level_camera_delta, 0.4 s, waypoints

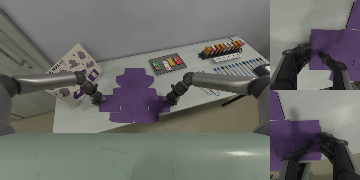R 261 781 335, -9 100 1, 100 9 -1, 20, tips 0 -20 145, 23 21 147, 0 18 147, -23 19 147. L -270 781 339, 10 100 0, 100 -10 0, 19, tips 0 19 145, 23 -20 147, 0 -18 147, -23 -18 147. Base. Head 0 60. Camera 801, 0 87 50, 100 0 0

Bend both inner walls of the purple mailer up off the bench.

R498500500500500525499t500500500i500494499m500499500r500499500 L500498500499500476499t500501500i500504500m500500500r500500500 B500501500 E501499
